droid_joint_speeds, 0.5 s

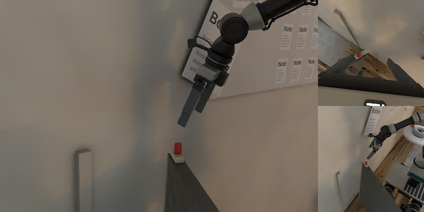R joints -19 14 19 108 -18 40 22, 471 282 1126, 34 11 -93, 43 -90 5, 128. Torso joints 260. Camera -159 917 1392, 75 -61 -27, -62 -79 5

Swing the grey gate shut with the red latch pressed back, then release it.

[-0.09, 0.14, -0.04, 0.22, -0.18, -0.55, 0.04, 0.00, 0.000]
